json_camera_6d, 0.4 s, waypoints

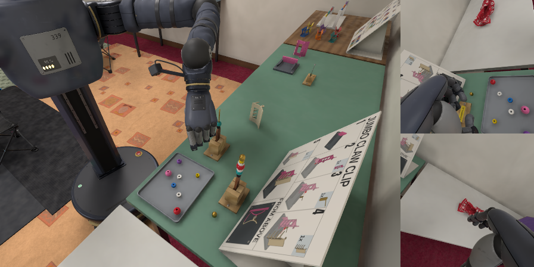R -455 22 270, 1 71 70, 63 54 -56, 96, tips 15 -12 123, 21 106 124, 4 106 125, -13 107 122, -28 104 102. L -16 22 567, 0 71 70, -7 -70 71, 14, tips 18 -27 106, 17 -67 108, 6 -44 74, -10 -40 66, -21 -39 60. Base. Camera 584, -1 -71 -70
{"right": {"position": [-0.455, 0.022, 0.270], "rotation": [0.774, -0.452, 0.442, 0.633, 0.540, -0.556], "gripper": 0.096, "thumb": [0.015, -0.012, 0.123], "index": [0.021, 0.106, 0.124], "middle": [0.004, 0.106, 0.125], "ring": [-0.013, 0.107, 0.122], "little": [-0.028, 0.104, 0.102]}, "left": {"position": [-0.016, 0.022, 0.567], "rotation": [-0.998, 0.047, -0.047, -0.066, -0.701, 0.710], "gripper": 0.014, "thumb": [0.018, -0.027, 0.106], "index": [0.017, -0.067, 0.108], "middle": [0.006, -0.044, 0.074], "ring": [-0.010, -0.040, 0.066], "little": [-0.021, -0.039, 0.060]}, "base": [0.000, 0.000, 0.000]}

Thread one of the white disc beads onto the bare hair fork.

{"right": {"position": [-0.455, 0.022, 0.270], "rotation": [0.774, -0.453, 0.442, 0.633, 0.540, -0.555], "gripper": 0.096, "thumb": [0.015, -0.012, 0.123], "index": [0.021, 0.106, 0.124], "middle": [0.004, 0.106, 0.125], "ring": [-0.013, 0.107, 0.122], "little": [-0.028, 0.104, 0.102]}, "left": {"position": [-0.057, 0.132, 0.589], "rotation": [-0.917, -0.268, 0.295, 0.398, -0.652, 0.645], "gripper": 0.014, "thumb": [0.017, -0.027, 0.106], "index": [0.017, -0.067, 0.108], "middle": [0.006, -0.044, 0.075], "ring": [-0.010, -0.040, 0.066], "little": [-0.021, -0.040, 0.059]}, "base": [0.000, 0.000, 0.000]}
